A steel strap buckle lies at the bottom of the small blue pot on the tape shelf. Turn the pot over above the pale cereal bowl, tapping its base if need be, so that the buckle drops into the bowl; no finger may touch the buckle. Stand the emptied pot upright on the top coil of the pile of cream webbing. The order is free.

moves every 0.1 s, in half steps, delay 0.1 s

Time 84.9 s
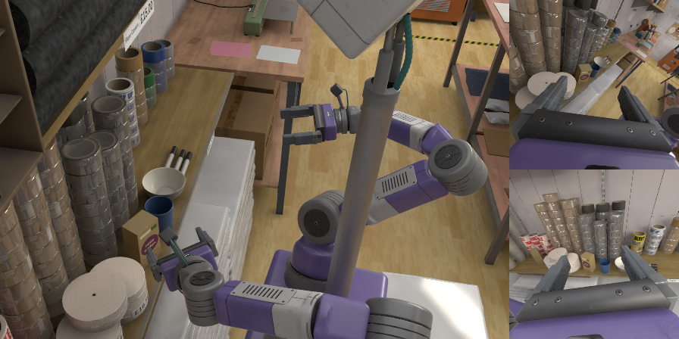C539 R527702539401516499497492600094e614678473 L470706439467540586589483542094e557666362

hold
R494504501
R487510501498498496500
R471520505497496491500
R454532509494494487500
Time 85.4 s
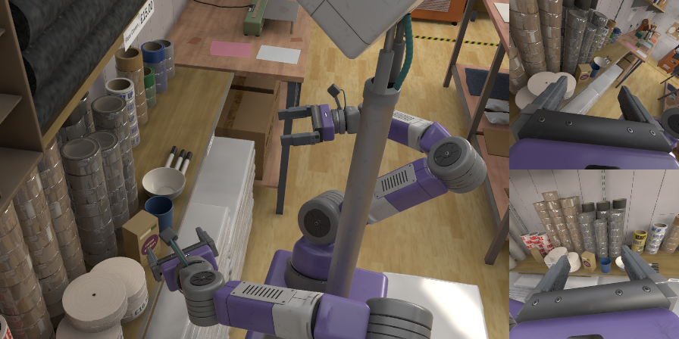C539 R523704539402519497496494600094e613676476 L470706439467540586589483542094e557666362

R439546510492492483500
R428558513490492479500
R421566511491490477500
R420570510491492477500
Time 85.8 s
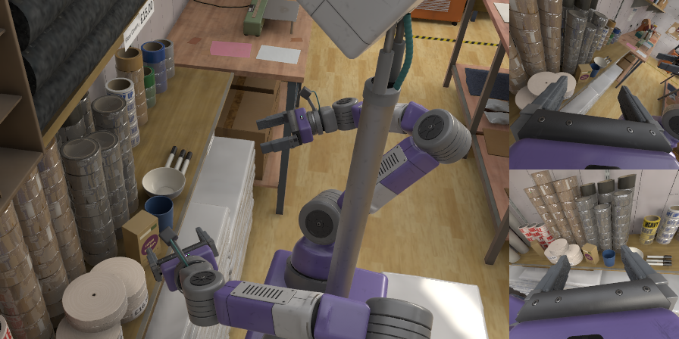C539 R508716542406533488488502599094e605667494 L470706439467540586589483542094e557666362

R422574510491494477500
R425578509492494478500
R428580508491496480500
R432584506493498481500
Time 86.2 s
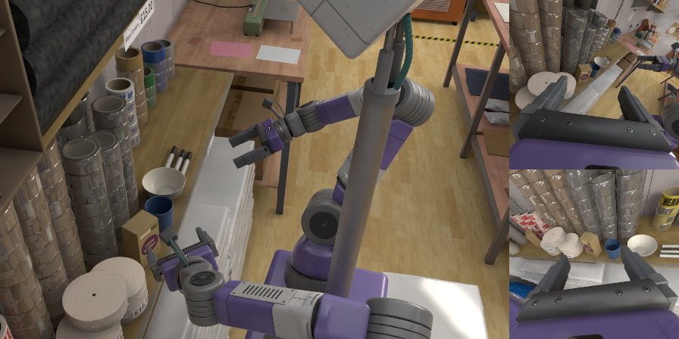C539 R492733544413546481484511598094e585660514 L470706439467540586589483542094e557666362

R437586505494498484500
R440586504496500488500
R444586507499504490500
R447590504500506493500e332524521
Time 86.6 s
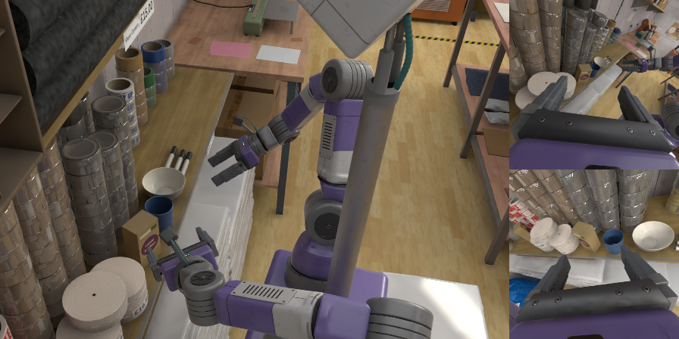C539 R480749544418553478485516598094e559657522 L470706440467540586589483542094e557666362

R451594502501510498500
R455596504502512504500
R457596504506516509500
R459594505509520515500
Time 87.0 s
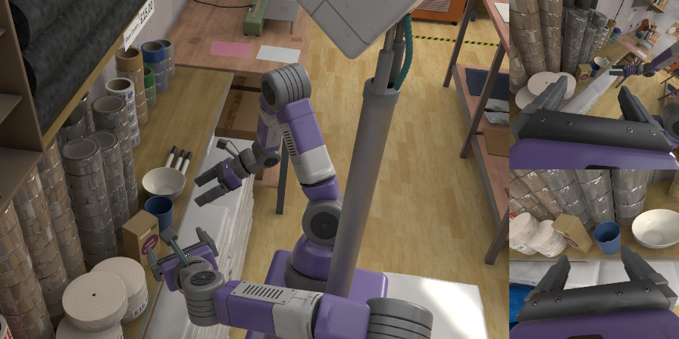C539 R468772545416553487493514599094e519670529 L470706440467540586589483542094e557666362

R465582503512522522500
R471566508514522526500
R480548509515520524500
R486532507512516522500
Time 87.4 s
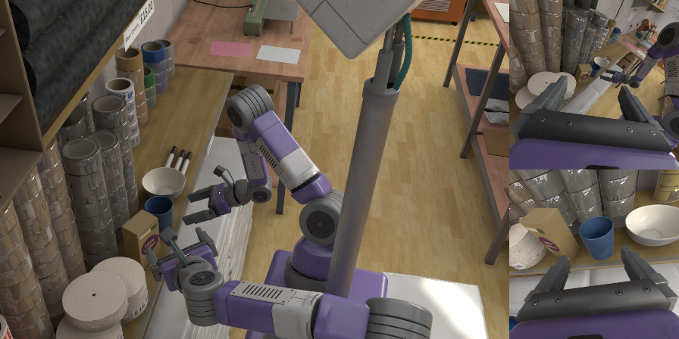C539 R462787547408538505507504600094e503691537 L470706440467540586589483542094e557666362

R490520505508512517500
R492512505505508510500e481536504
R496506502504504505500
hold
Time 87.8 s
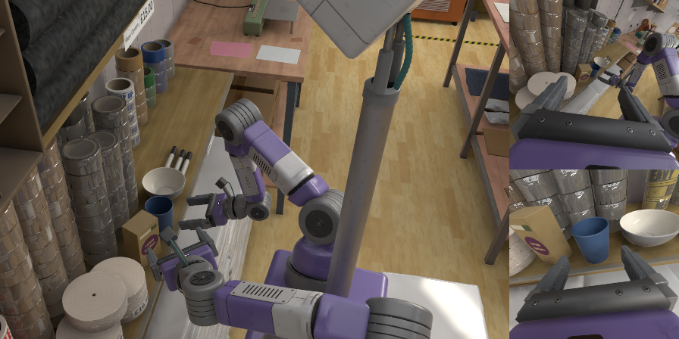C539 R460790548405530513513500599094e499700538 L470706440467540586589483542094e557666362

hold
hold
R493502500
R483504501
R467508503
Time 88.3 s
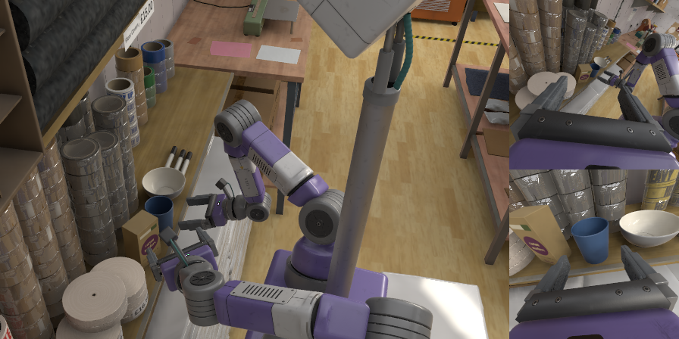C539 R460791548405529513513500599094e499700538 L470706439467540586589483542094e557666362

R452512505499498502500
R439518506
R434520507
R440518504
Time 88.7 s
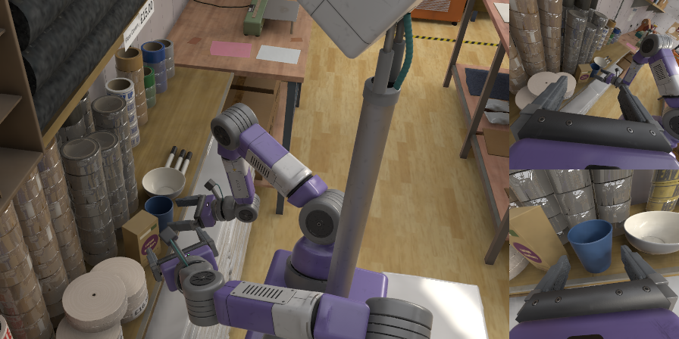C539 R448794549405529511512500599094e495703536 L470706440467540586589483542094e557666362

R453514503500502500496
R469510504e487508487
R479506503
hold
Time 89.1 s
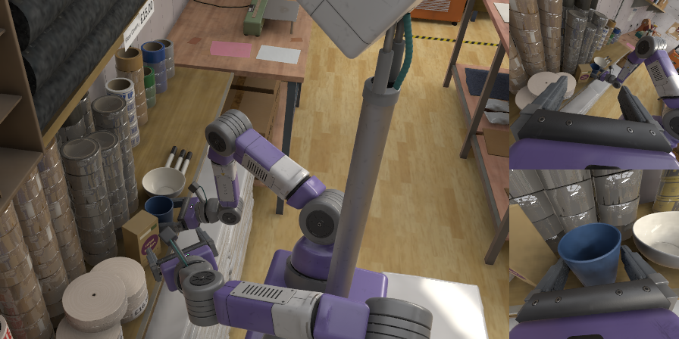C539 R439797550405529512513500599094e492706534 L470706439467540586589483542094e557667362

R497500501
R500500500500500500496
hold
R500500500500500500496
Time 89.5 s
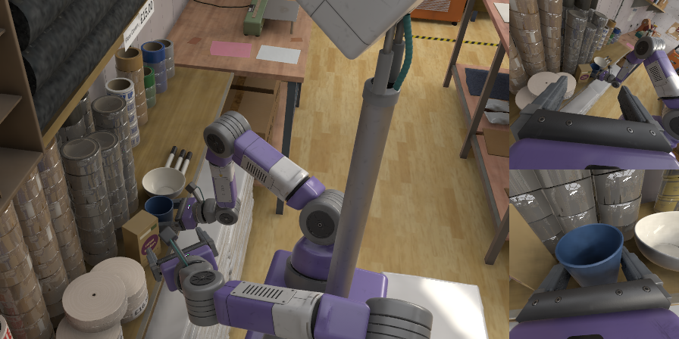C539 R438797550405529512513500599086e492706534 L470706439467540586589483542094e557666362

hold
R502500501500500500496
hold
hold
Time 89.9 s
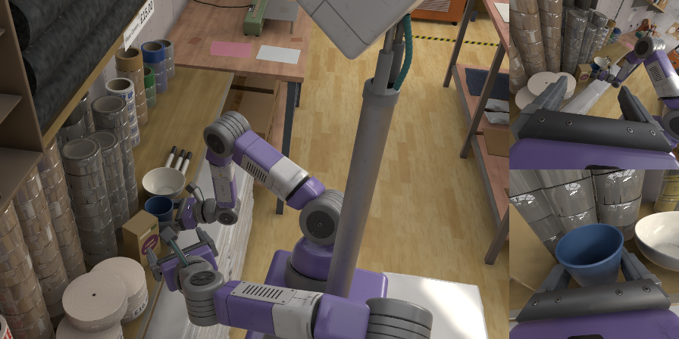C539 R438797550405529512513500599083e492706534 L470706439467540586589483542094e557666362

hold
R500492500
R500482500
R500468500
R500454500
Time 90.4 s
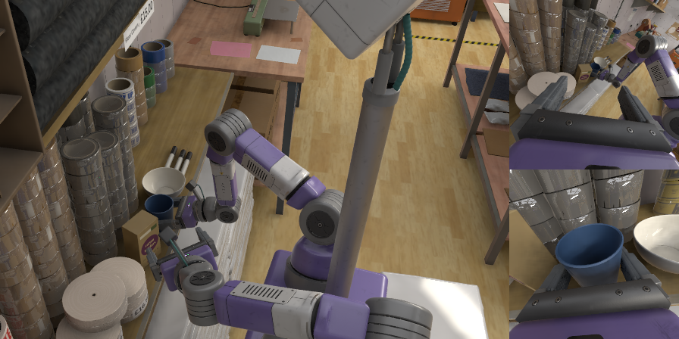C539 R438793550405529512513500599083e494702533 L470706440467540586589483542094e557666362

R500448500
R498450499
R500464500
R500476500
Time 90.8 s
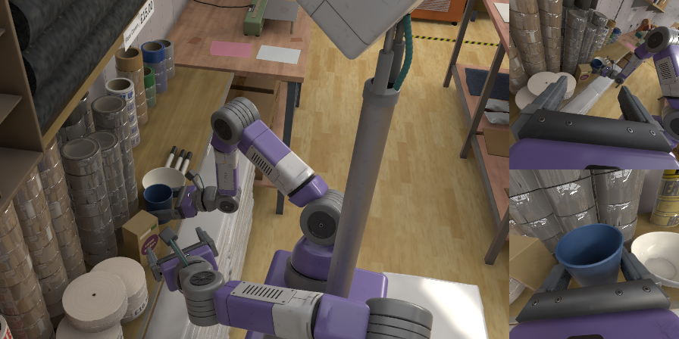C539 R438783550405529512513500599083e498692532 L470706439467540586589483542094e557666362

R500490500
hold
hold
R498494506507494500500
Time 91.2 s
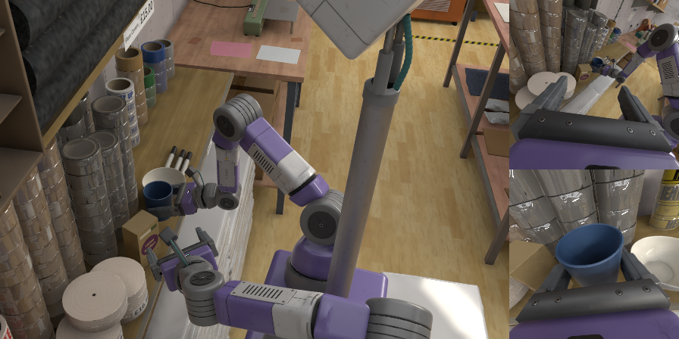C539 R438782550405529512513500599083e499691531 L470706439467540586589483542094e557666362

R499488513514486500500
R499480528521480501500
R501474543526476505500e507502512
R498472558528474504500
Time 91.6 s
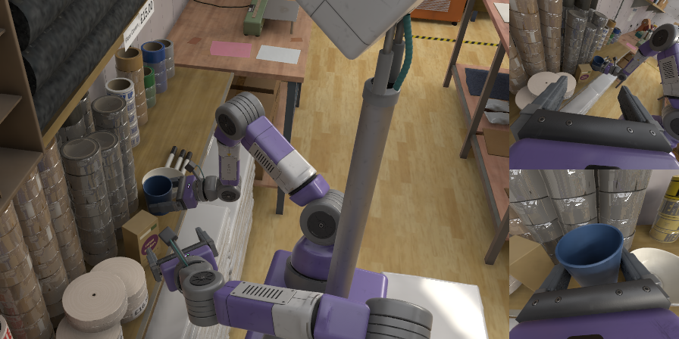C539 R438778556404526503499486599083e500691533 L470706439467540586589483542094e557666362

R496474569530476505500
R498480577529476507500
R500486578528476508500
R500492578528476508500
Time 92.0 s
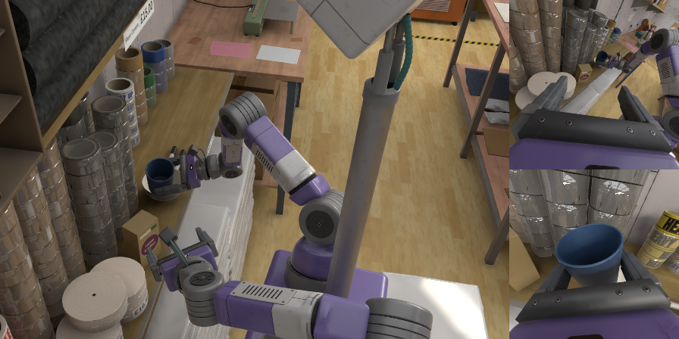C539 R437773572403523490482464592083e502696539 L470706439467540586589483542094e557666362

R499496575530476509500
R499498568530478509500e503564535
R498500556528478511500
R498500537527478513500
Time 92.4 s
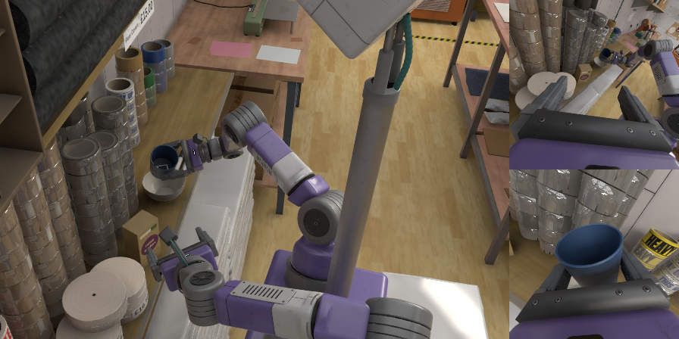C539 R437773585404520479471446579083e503706546 L470706440467540586589483542094e557666362

R500500522531478515500
R501500510542482515500
R501500503553488517500
R498498499564488522500
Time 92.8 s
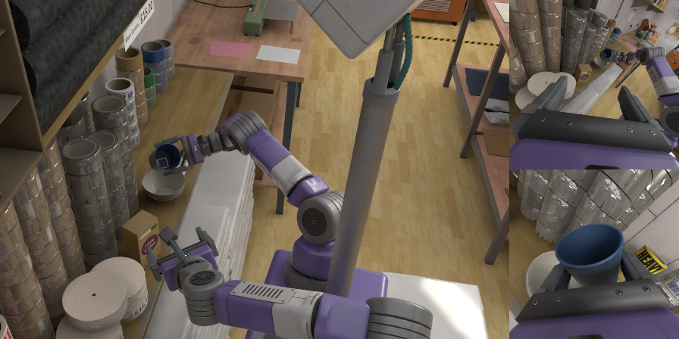C539 R437773590406518470468420551083e505716550 L470706440467540586589483542094e557666362

R498498499572486525500e491504492
R500500500579486525500
R500500500583486527500
R500498500584484528500
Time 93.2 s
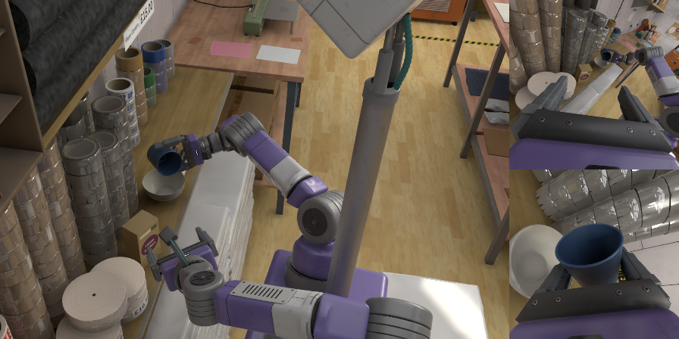C539 R437773589406518470483402495083e504717549 L470706440467540586589483542094e557666362

R500498500584484528500e490508494
R500500500584484528500
R498502499581486526500
R500500500575486524500
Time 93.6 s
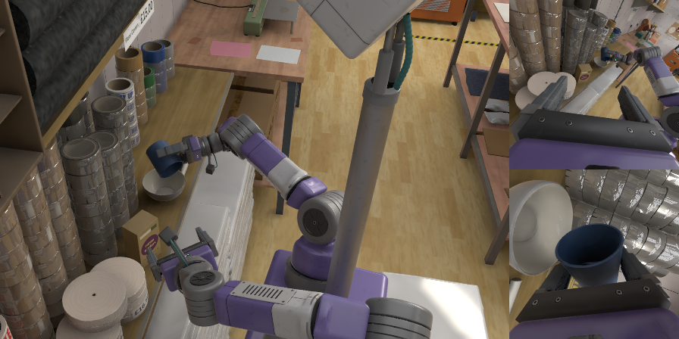C539 R437773589406517470506422437083e502718548 L470706440467540586589483542094e557666362

R501500498569488523500e491504492
R500498500559490519500
R498500499547492516500
R500500500534494510500
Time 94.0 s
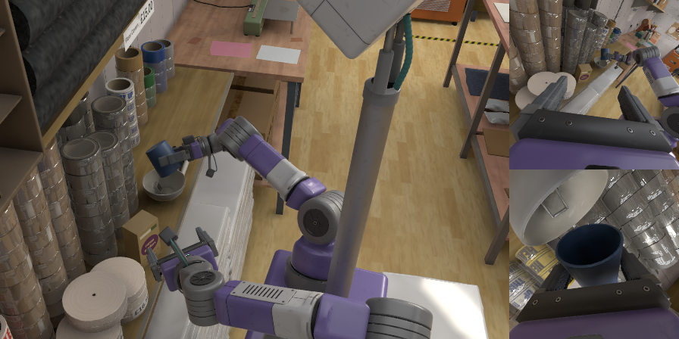C539 R437773589406517470521459411083e500719547 L470706439467540586589483542094e557666362

R500500500522496507500
R500498500511498505500
R500500500
hold
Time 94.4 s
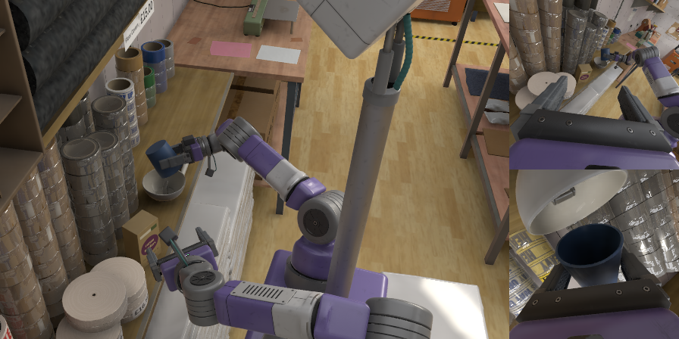C539 R437773589406517470524469408083e500719547 L470706439467540586589483542094e557666362

hold
R502500501481502493500
R500500500458508485500
R500498500433512478500e502498501
R500500500413516473500
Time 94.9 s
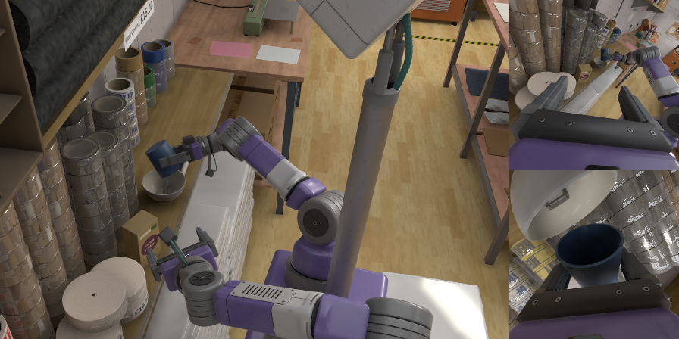C539 R437773589406518470517449416083e501718547 L470706440467540586589483542094e557666362

R500502500403518469500
R502500501402518468500
R500498500405518470500
R500498500411516472500e503498502
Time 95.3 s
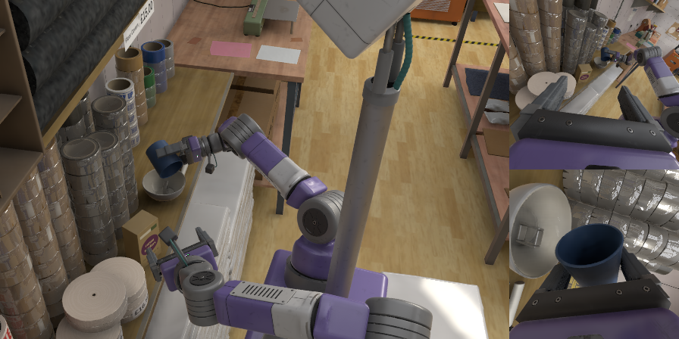C539 R437773589406517470492405470083e503717549 L470706440467540586589483542094e557666362

R500500500425512476500
R499496497444510480500
R504474491460508484500
R503450476473504487500
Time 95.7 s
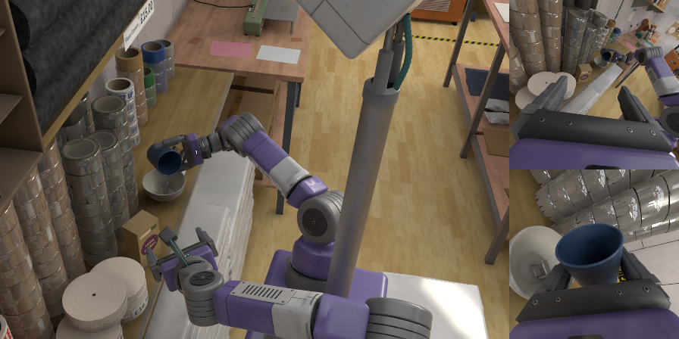C539 R437773589406518470475406521083e504714549 L470706440467540586589483542094e557666362

R501436453475502487500
R499434431472500484500
R497442415469500482500e497410446
R495454404470502481500e497418441
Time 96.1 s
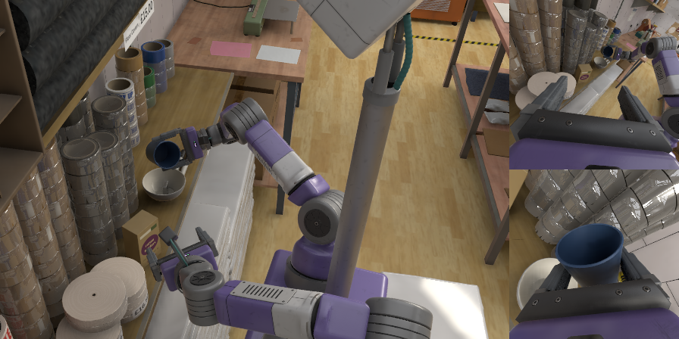C539 R437761580408521468467414538083e504700543 L470706439467540586589483542094e557666362

R489468398471502482500e502426442
R489476395470502483500e506438447
R487482394470500483500e506448449
R484486395470500483500e508454450
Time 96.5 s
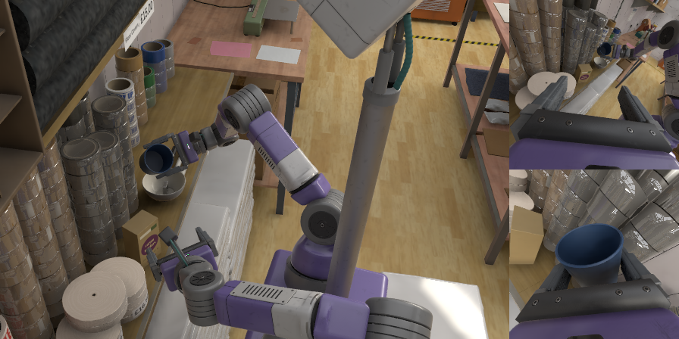C539 R435752555410526464457432559083e504680527 L470706439467540586589483542094e557666362

R480490394472502484500e509460453
R480492394475502484500e508464455
R480494394475500484500e505470458
R477496395474502485500e504476460
